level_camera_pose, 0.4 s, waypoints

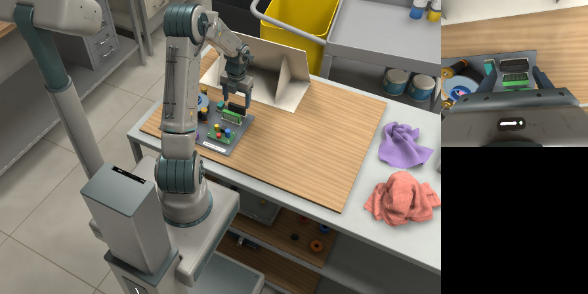R 24 1085 1127, 0 100 0, 88 0 -48, 78. Base. Camera 1180, -3 77 64, 100 3 0
R506771532500600500588500452078 B500500500

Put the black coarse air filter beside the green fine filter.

R501756519500600500588500452078
